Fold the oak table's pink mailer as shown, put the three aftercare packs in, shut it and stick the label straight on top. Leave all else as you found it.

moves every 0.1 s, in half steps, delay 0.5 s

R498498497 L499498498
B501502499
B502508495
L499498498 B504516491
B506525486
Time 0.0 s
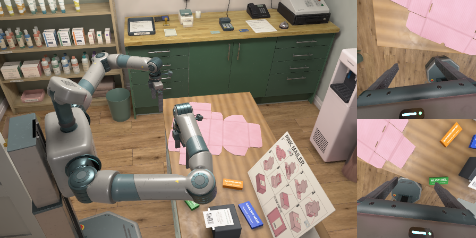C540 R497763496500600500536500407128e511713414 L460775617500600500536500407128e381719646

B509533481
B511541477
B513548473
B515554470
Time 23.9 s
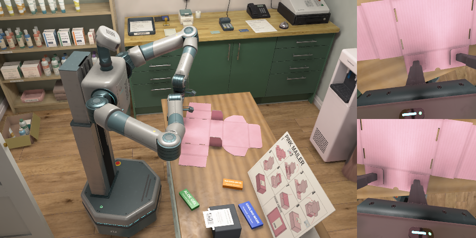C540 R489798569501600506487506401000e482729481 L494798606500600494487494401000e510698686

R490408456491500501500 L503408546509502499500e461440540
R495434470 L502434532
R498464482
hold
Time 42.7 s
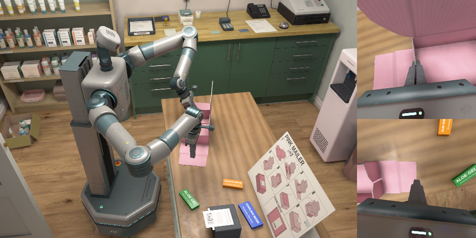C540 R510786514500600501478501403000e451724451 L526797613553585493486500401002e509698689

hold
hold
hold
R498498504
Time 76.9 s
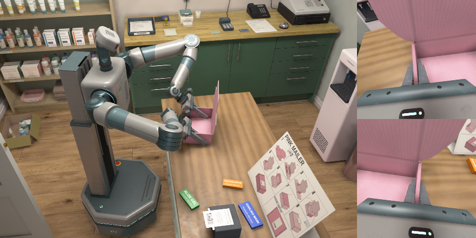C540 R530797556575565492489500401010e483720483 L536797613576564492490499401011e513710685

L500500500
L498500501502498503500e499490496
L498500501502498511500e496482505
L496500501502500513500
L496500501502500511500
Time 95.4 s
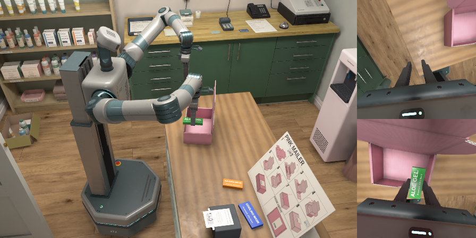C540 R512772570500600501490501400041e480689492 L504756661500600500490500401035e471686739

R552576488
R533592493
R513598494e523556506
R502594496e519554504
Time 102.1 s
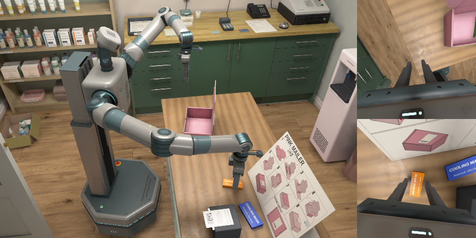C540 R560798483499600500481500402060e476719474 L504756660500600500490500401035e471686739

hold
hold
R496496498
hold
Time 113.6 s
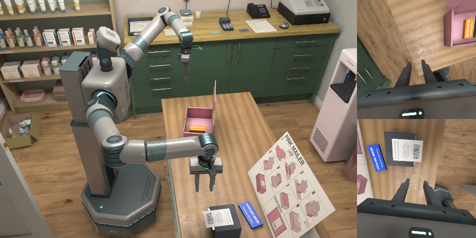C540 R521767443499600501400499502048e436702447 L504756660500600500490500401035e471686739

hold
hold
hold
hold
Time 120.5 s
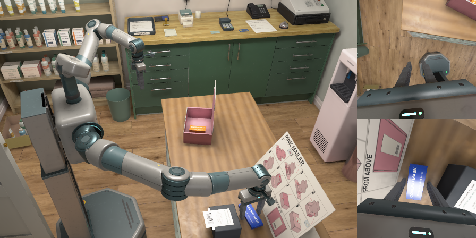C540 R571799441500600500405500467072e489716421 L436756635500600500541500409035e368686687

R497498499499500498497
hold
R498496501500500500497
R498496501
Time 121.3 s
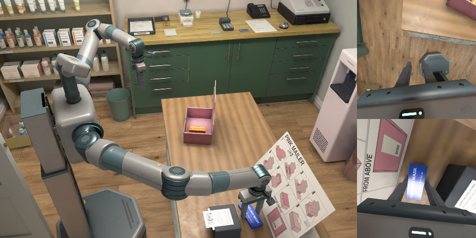C540 R571800441500600500405500467058e489716421 L436756635500600500541500409035e368686687

R497474499
R497432499
R498390504502498499500
R494364509502496499500
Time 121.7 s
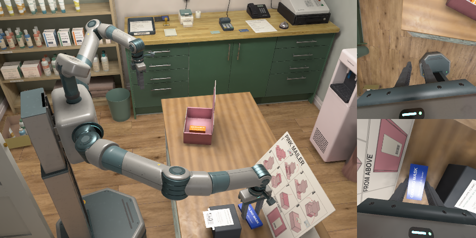C540 R571799441500600500405500467055e489716421 L436756635500600500541500409035e368686687

R488362522500488500500
R484370541500476500500e498442518
R485396572498468501500
R489428600498464501500
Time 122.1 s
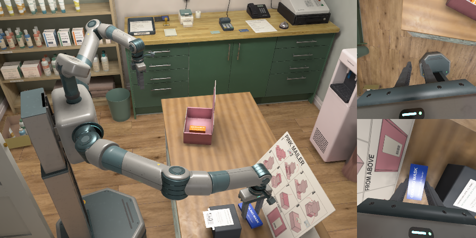C540 R571794441500600500405500467054e488713421 L436756635500600500541500409035e368686687

R495458625500464500500
R500480636500466500500
R503492639500468500500
R503498639500470500500
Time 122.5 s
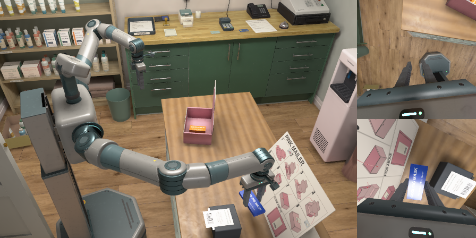C540 R570773445500600501408501460054e487704422 L436756635500600500541500409035e368686687

R495498639500470500500e532488582
R484498637502468499500
R459496627502466499500
R430498608502464499500
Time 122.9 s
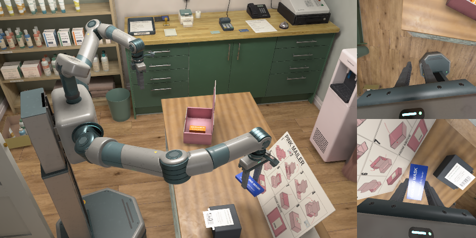C540 R569766464500600500418500443054e492701431 L436756636500600500541500409035e368686687

R400496582500464500500
R378496551500466500500e477484458
R365496531501468502500e470484443
R360498520501470502500
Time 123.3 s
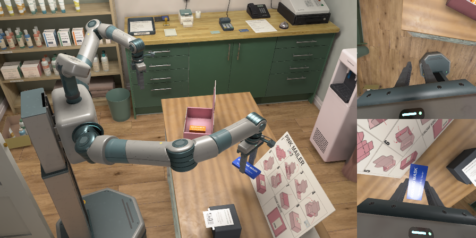C540 R569766487500600500429500429054e496699442 L436756636500600500541500409035e368686687

R358498516501472502500
R357498515501472502500
R359498518501472502500e475496459
R360498527501468502500e482490476
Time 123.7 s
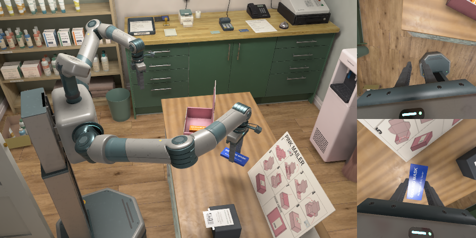C540 R553766500501600500445500417054e493696437 L436756636500600500541500409035e367686687

R378498551501464502500e498484508
R407498580499460503500e518478550
R446498607499460503500
R484498625499460503500
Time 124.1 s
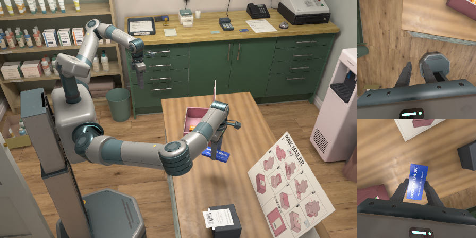C540 R528766504501600500461501408054e488695428 L436756636500600500541500409035e368686687

R513498633501462502500
R528498635501464502500e544494634
R533498634502466499500e537496633
R533496634502466499500e531500635
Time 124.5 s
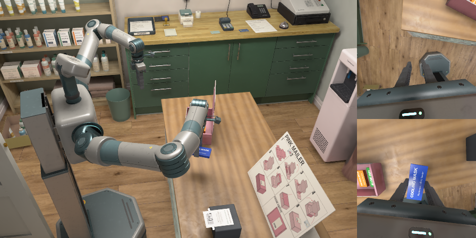C540 R513766512501600500478500402054e489692433 L435756635500600500541500409035e368686687

R525498634502464499500e526508636
R511498634502458499500e519510636
R500500610502464499500
R495498570502476499500
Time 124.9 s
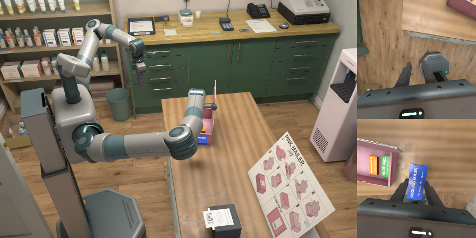C540 R515766536499600500502500400054e496690453 L436756636500600500541500409035e368686687

hold
R499496506502496499500
hold
hold
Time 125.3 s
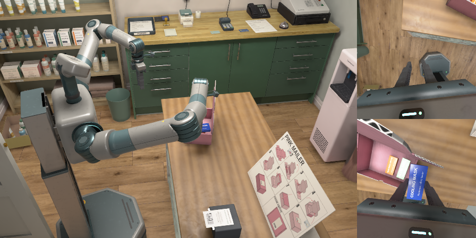C540 R518766558499600500523500403054e500691475 L436756636500600500541500409035e368686687

hold
B501505497
B502513493
R497498499 B503524487
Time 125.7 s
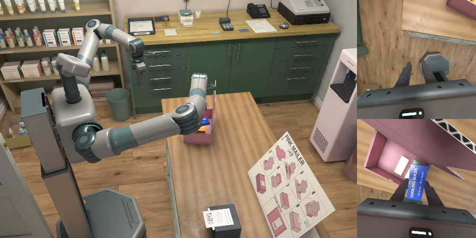C540 R518766562499600500528500404054e500691478 L435756636500600500541500409035e367686687

B504534482
B506543477
B507551473
B509557469
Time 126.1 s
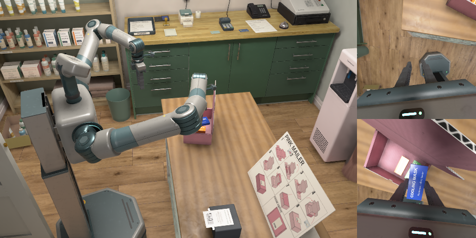C540 R518766562500600500527501404054e499691479 L436756636500600500540500408035e368686689

B510563466
B511567463
B511570462
B511571461
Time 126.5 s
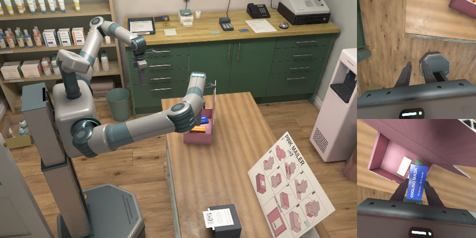C540 R516766567500600501522501402054e492691487 L438756646500600500535500406035e374686704

B511571462
B511570462
B510567463
B509563465
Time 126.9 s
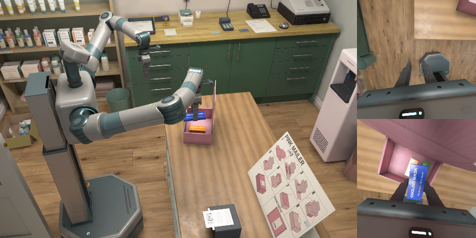C540 R513766578500600500512500401054e481691500 L444756664500600500526500403035e387686729

B509557469
B508550473
B506542477
B504533482
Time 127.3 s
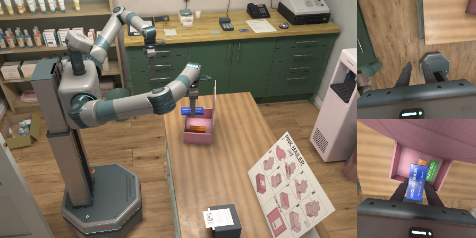C540 R511766591500600500500500400054e471691516 L453756685500600500513500401035e402686753

B503524487
B502514492
hold
hold
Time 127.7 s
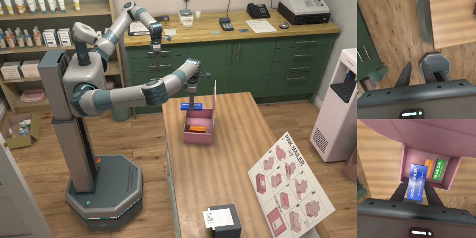C540 R511766599500600500493500400054e465691528 L460756697500600500506500400035e416686770

hold
hold
hold
R531530496
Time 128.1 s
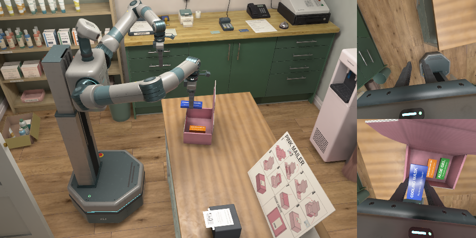C540 R511766603500600500489500401054e463691532 L464756702500600500503500400035e421686775

R562562488
R574594485
R563608487
R538614492499500498500e525566520
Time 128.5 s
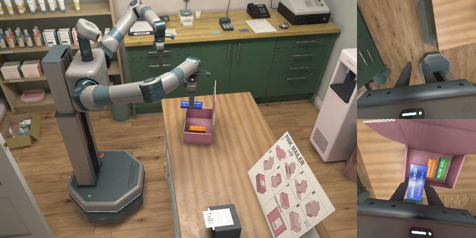C540 R511766602500600501489500401054e463691532 L464756702500600500503500400035e420686775

R516614495
R502600496
R499578498
R499548498
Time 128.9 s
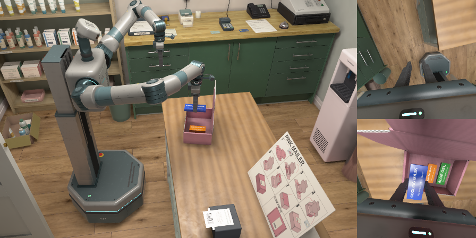C540 R520776601499600500489500401054e467700535 L464756702500600500503500400035e420686775

hold
R499506498
hold
hold
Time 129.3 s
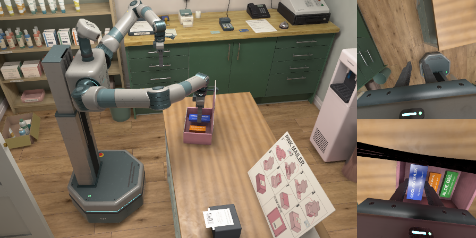C540 R523794600500600500489500401054e470709537 L464756702500600500503500400035e420687775

hold
R496500498500500500507 L534498468496520493505
R496492498 L569498438491538487500
R498454497 L600500411486554483500
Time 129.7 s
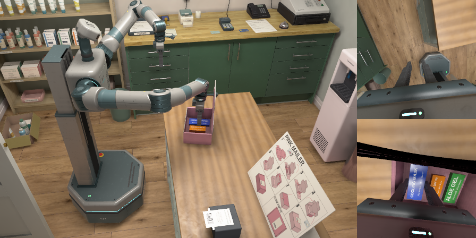C540 R524799600500600500489500401054e470711537 L464756702500600500503500400035e420687775

R498406494 L610502405485560481500e577502445
R497368492 L610500402485562481500
R491356487500502500500 L610500405486562478500
R483372459500514500500e470432472 L610500402486562478500
R476398427500526500500 L611500403483562478500
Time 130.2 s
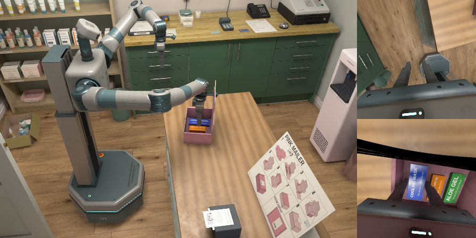C540 R523798600500600500489500401061e470710536 L470756697504600497491497400040e426686771

R468432392500540500500 L613500402484562479500
R463458371500548500500 L611500403483562478500e570538440
R459474360500552500500 L611500403483560478500e570538435
R458480358501554502500 L610500405483560478500
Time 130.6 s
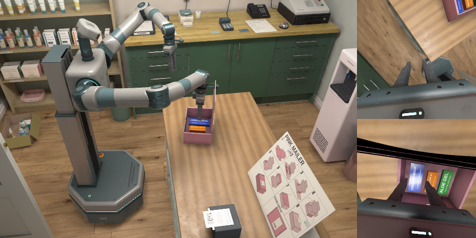C540 R523779599500600500489500401061e467699534 L488756682511599487457492410040e438688762

R458480358501554502500 L611500406484560479500
R458482358501554502500e428498408 L609502407484560479500
R459482357498554501500 L608506410484562482500
R461482360498554501500 L603510413482562483500
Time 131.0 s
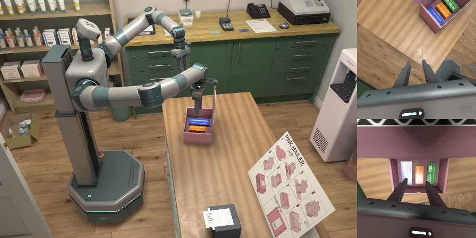C540 R519768583501600500467500405061e457693519 L506757666514595474428491431040e450693753

R476480372498554501500 L594516424481560489500
R493478383498556501500 L585520433481556493500
R520476399498558501500 L570524435483552499500
R547472414500562500500e508494509 L556522428484546501500
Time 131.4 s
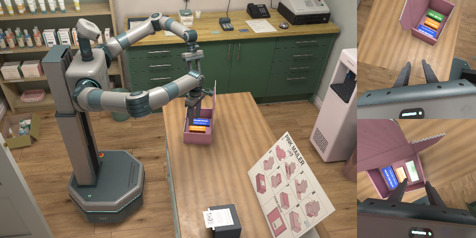C540 R512765556500600501438501422061e445693502 L527757649512591459407495463040e461701740

R569470431498566501500e533488536 L535518418488534500500
R584468445498568501500e553486556 L513510410493520500500
R592468461497570502500 L499502422
R595468476498570504500 L493498452
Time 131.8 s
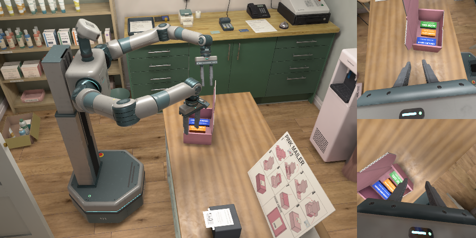C540 R510762536500600500416500445061e436694493 L542760637500586448400497496040e472713721

R587472505498562504500 L494498480
R568480542498546504500
R548488576498528501500
R526494595
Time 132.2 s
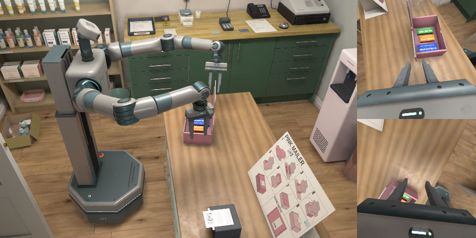C540 R521758527499600501403499475061e442692499 L546763625491583445401496511040e476717700

R515496603
R510498606
R507498591
R505498559e519496540
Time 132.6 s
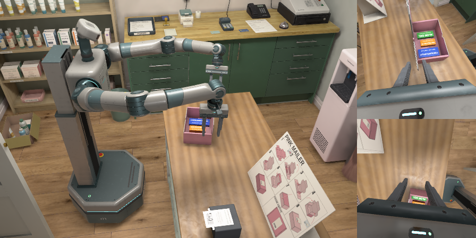C540 R535754529496600501401496509061e453692513 L546763621491583445401496511040e476717698

Re511498524
hold
R497496502
hold
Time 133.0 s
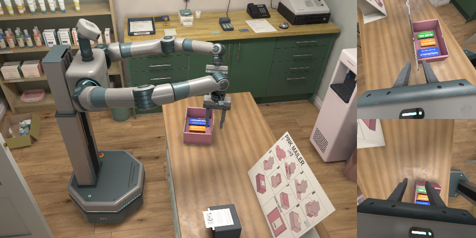C540 R537754543496600500401496511061e458691521 L546762620491583445401497511040e476716698

R497498502
hold
hold
L494498502
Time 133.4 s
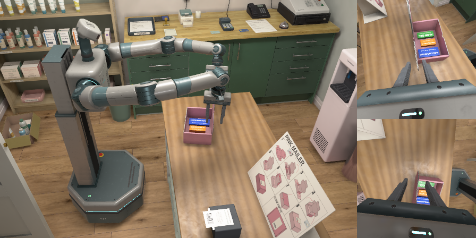C540 R538754549496600500401496511061e458690523 L546763621491583445401496511040e476717698

hold
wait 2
R497498502500500500460 L497498502500500500461
R497498502500500500460
R497498502500500500460
